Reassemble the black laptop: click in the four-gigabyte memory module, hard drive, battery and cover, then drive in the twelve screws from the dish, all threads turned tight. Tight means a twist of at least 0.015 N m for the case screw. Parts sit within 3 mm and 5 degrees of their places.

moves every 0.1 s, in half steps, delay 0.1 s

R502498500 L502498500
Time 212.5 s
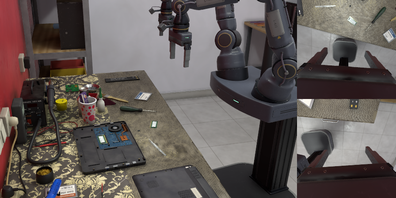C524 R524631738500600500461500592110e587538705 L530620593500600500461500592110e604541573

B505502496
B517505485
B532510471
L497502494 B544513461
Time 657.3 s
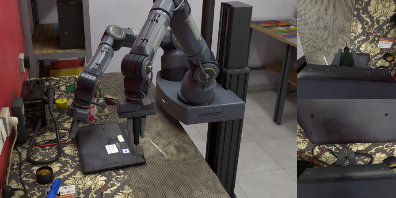C524 R421683551469594486540500408009e460604632 L489646485500600500403500476026e516548548

R500518498
R502520500
R502516502
R503516504
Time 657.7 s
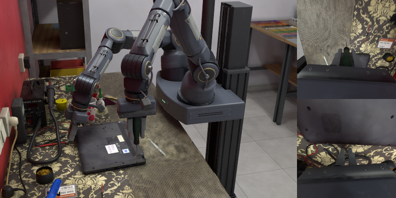C524 R421687551469594485544500410009e460607631 L489646485500600500403500476026e516548548

R503518504
hold
R500502502
R500500502
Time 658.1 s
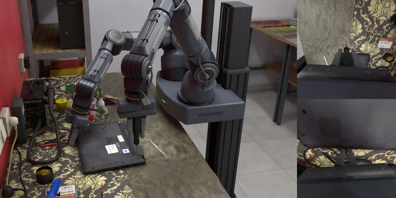C524 R421690551469594485544500410009e460608630 L489646485500600500403500476026e516548548

R502502502
hold
hold
hold
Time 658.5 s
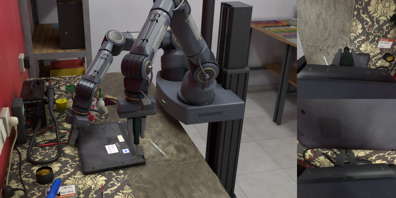C524 R421691551469594485544500410009e461609630 L489646485500600500403500476026e516548548

R500500502
R500502502
hold
hold
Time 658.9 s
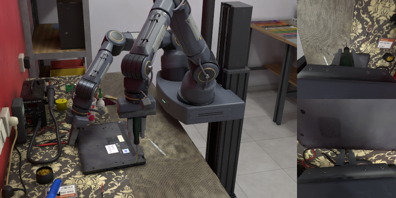C524 R421691551469594485544500410009e461609630 L489646485500600500403500476026e516548548

hold
R502498502
hold
hold
hold
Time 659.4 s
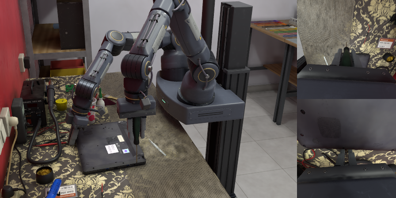C524 R421691551469594485544500410009e461609630 L489646485500600500403500476026e516548548

R501498504500500500497
hold
hold
R502498502
hold
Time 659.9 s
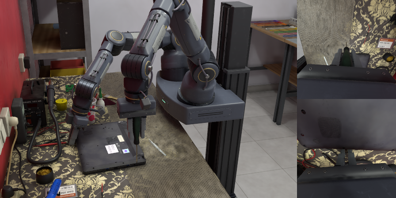C524 R421691551469594485544500410004e461609630 L489646485500600500403500476026e516548548

hold
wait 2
R500482502498500500496
R500466502498500500497
R502458502
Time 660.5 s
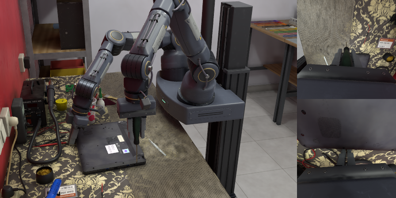C524 R421689551469594485544500410004e460607631 L489646485500600500403500476026e516548548

R502462502500500500509
R502476502
R500492502500500500509
R500498502500500500509
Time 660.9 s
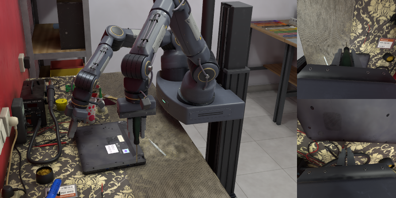C524 R421683551469594485544500410004e461604631 L489646485500600500403500476026e516548548

hold
R503498504500500500509
hold
R500498502
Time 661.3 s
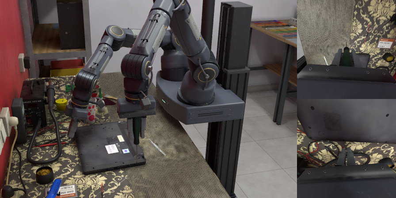C524 R421683551470594485544500410004e460604632 L489646485500600500403500476026e516548548

hold
hold
R517486503500518502500
R531474505500538502500
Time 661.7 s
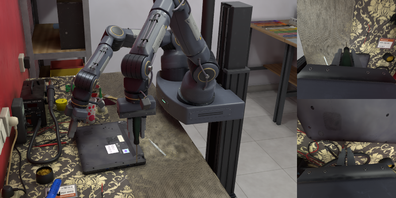C524 R422682551469594487539500408004e461603631 L489646485500600500403500476026e516548548

R534478507500556500500
R528492508500568500500e528504463
R526498508500572500500
R528500508500574500500
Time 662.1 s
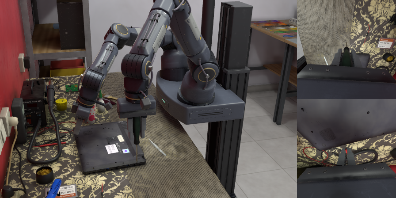C524 R428679552466594502493500400004e467601623 L489646485500600500403500476026e516548548

R528498508500572500500
R530500509500572500500
R530498509500572500500
R534502507500568500500
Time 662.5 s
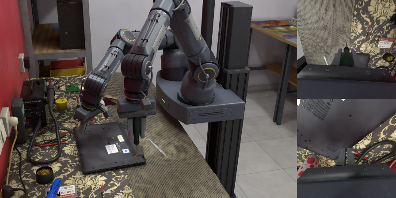C524 R434680553472594520442500418004e475606614 L489646485500600500403500476026e516548548

R543514505500548500500
R549528504500524500500
R535526504500508500500
R515518504
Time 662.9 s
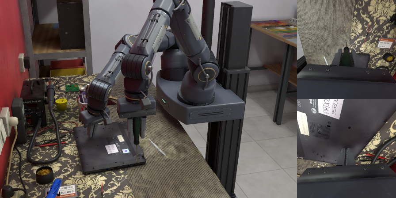C524 R443684553477594526425500434004e478609611 L489646485500600500403500476026e516548548

R504508501
hold
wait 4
R501498504
hold
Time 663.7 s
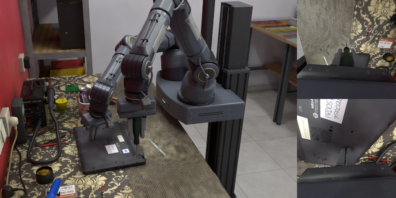C524 R443686553478594526425500434004e478609611 L489646485500600500403500476026e516548548

R501498504
hold
hold
R503498504500500500510
R503498504500500500504
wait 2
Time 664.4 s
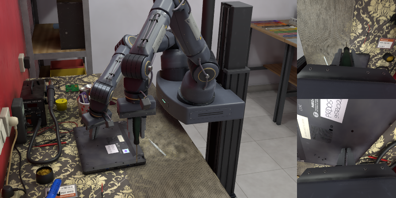C524 R443686554478594526425500434011e478609611 L489646485500600500403500476026e516548548

hold
hold
hold
R502486500498500500500
R504474497495500497500e491494508
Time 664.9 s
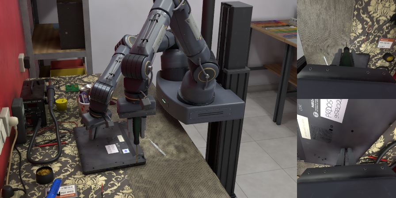C524 R443685554478594526425500434007e478609611 L489646485500600500403500476026e516548548

R511476492488500490500e481490517
R518486487481500483500
R521488480476500480500
R522488476474500478500
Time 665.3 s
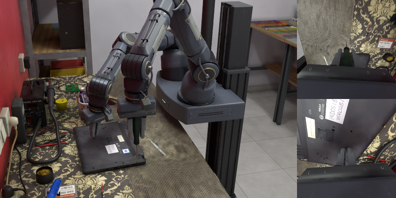C524 R446681551486598516425500434007e473606616 L489646485500600500403500476026e516548548

R519486479476500480500
R516488485481500485500
R511492494490500491500
hold
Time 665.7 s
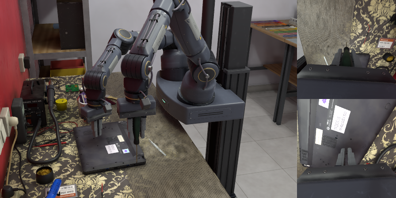C524 R449679546499600501425500434007e469604621 L489646485500600500403500476026e516548548

hold
hold
hold
R499500506498478500503
R497502509498454500500
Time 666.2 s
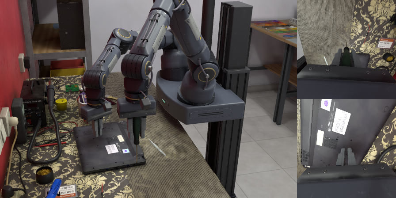C524 R449679546500600500426500433007e468604621 L489646485500600500403500476026e516548548

R498502511500442500500
R498502512500436500500
R498504512500434500500
R496504513500432500500
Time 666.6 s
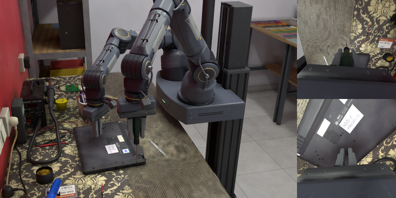C524 R449680548500600500456500410010e467604623 L489646485500600500403500476026e516548548

R496502513500434500500
R496502513500436500500e490510512
R495510517500448500500e487514516
R493518521500466500500
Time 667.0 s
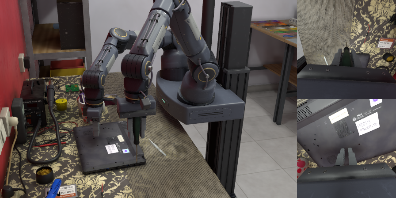C524 R447681551500600500510500400010e464606626 L489646485500600500403500476026e516548548

R496514515500482500500
hold
hold
hold
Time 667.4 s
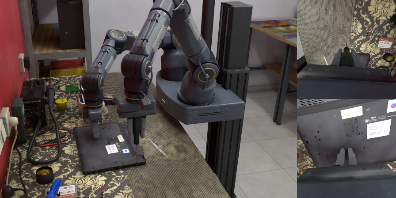C524 R446684553500600500521500402010e463607628 L489646485500600500403500476026e516548548

R492498501
R482498501
R480498499
R484498499500498500500
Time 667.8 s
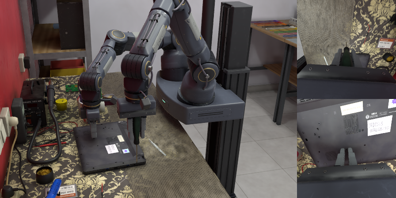C524 R443684553500600500521500402010e463608627 L489646485500600500403500476026e516548548

R490502500
R498506500
R502510502
R502510502
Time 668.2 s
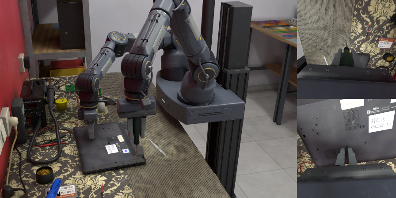C524 R442685552500600500522500402010e464609626 L489646485500600500403500476026e516548548

R500506502
R500502502
R502502502
R503502504
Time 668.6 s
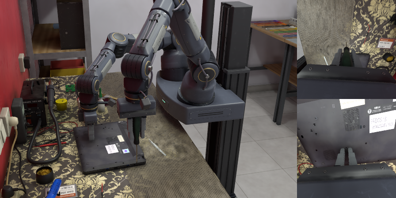C524 R442687552500600500522500402010e464610625 L489646485500600500403500476026e516548548

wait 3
R501498504
hold
R500496502
hold
hold
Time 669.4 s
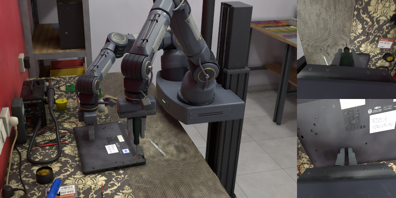C524 R442686552500600500522500402010e464610625 L489646485500600500403500476026e516548548

hold
R502498502500500500490
hold
hold
hold
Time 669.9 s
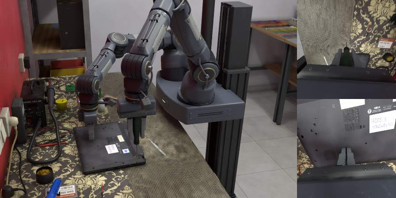C524 R442686552500600501522500402003e464610625 L489646485500600500403500476026e516548548

hold
hold
R503484504498500500509
R503474504
R500478502
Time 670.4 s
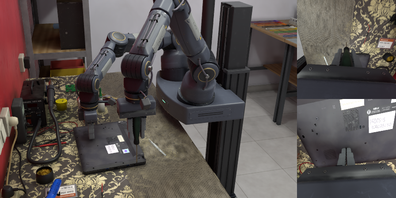C524 R442684552500600500522500402003e463608626 L489646485500600500403500476026e516548548

hold
hold
R501498504500500500509
R501498504500500500509
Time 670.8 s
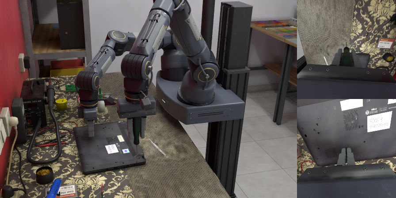C524 R442683552500600500522500402003e463608626 L489646485500600500403500476026e516548548

hold
R502498502500500500509
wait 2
R502476502496502515500
R502458500493502534500
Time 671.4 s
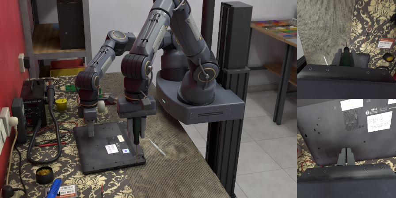C524 R442681552496600499521500402004e463605627 L489646485500600500403500476026e516548548

R502468502492502550500e505434517
R502490502490504560500e518442499
R500500502486504565500e533446480
R502500500487502567500
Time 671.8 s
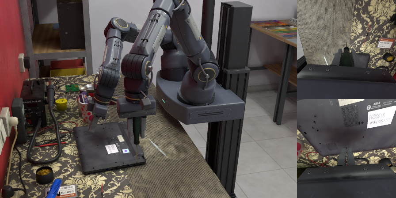C524 R442677552455589493519501402004e467592627 L489646485500600500403500476026e516548548

R504498501487504569500e556478448
R504494501487504567500
R504498501486504565500
R506506501487504559500
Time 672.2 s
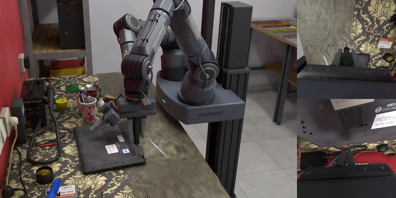C524 R443677552418556487516501401004e480590615 L489646485500600500403500476026e516548548

R506520501492502538500
R502528502496500515500
R501526504e499528492
R500518502
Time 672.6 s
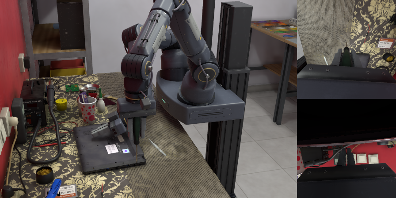C524 R443683552410540486516500401004e485598608 L489646485500600500403500476026e516548548

hold
hold
R502500502500500500509
hold
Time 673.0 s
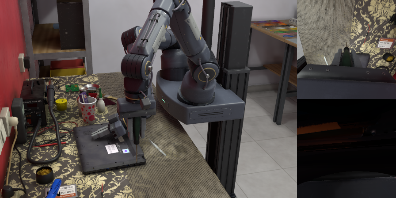C524 R443684552410540486516500401004e485599608 L489646485500600500403500476026e516548548

hold
hold
hold
hold
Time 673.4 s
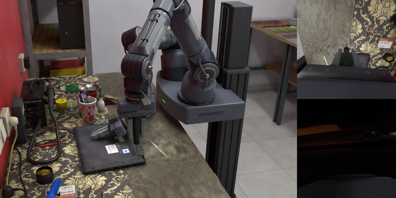C524 R443684552410540486516500401004e485599608 L489646485500600500403500476026e516548548

hold
R503500504500500498510
R503498504500500498505
R500496502
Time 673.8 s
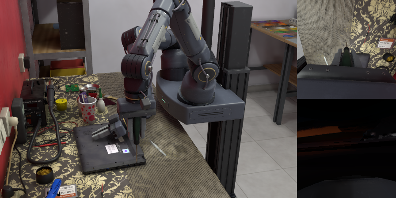C524 R443684552410541486516500401014e485599608 L489646485500600500403500476026e516548548

hold
hold
hold
hold
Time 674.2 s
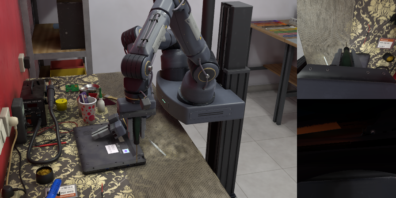C524 R443684552410541486516500401007e485599608 L489646485500600500403500476026e516548548

hold
R500482502
R500466502500500498500
R502456502502502486500
R507458503505502469500
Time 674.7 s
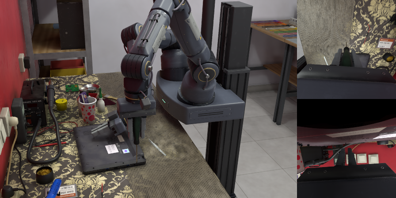C524 R443678552412545487515500401007e484593610 L489646485500600500403500476026e516548548

R509476505508500450500e451458557
R513498506510500436500e437480563
R515508504510500427500e437502561
R517506503512500425500e442522552
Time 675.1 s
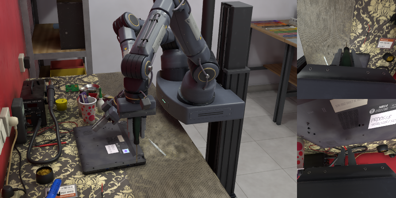C524 R446676552440579491515500401007e472587623 L489646485500600500403500476026e516548548

R519504503512500427500e450542539
R521502505510500427500e458554525
R519502505508498436500e470558513
R517500505506498448500
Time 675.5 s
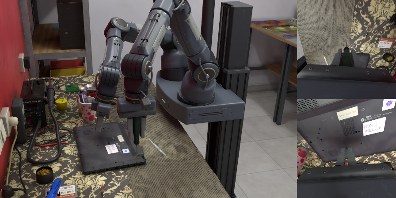C524 R449677553487599498515500401007e464597629 L489646485500600500403500476026e516548548

R511500504505498471500
R505498503502500489500
hold
hold
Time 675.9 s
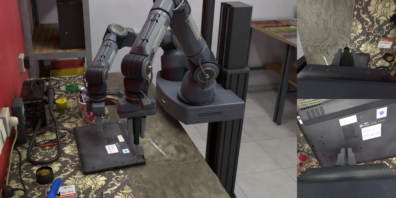C524 R451677553501600500515500401007e463601629 L489646485500600500403500476026e516548548

R484500513502520510500
R468500526505542517500
R457498535508554521500
R456498538508558523500
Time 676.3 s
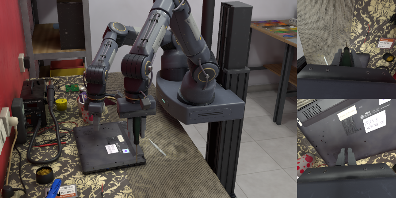C524 R444677557491599504489503401007e463598629 L489646485500600500403500476026e516548548

R456500538506560525500
R452500540506562525500
R449504545508560523500e505508491
R447510547508558521500e501518492
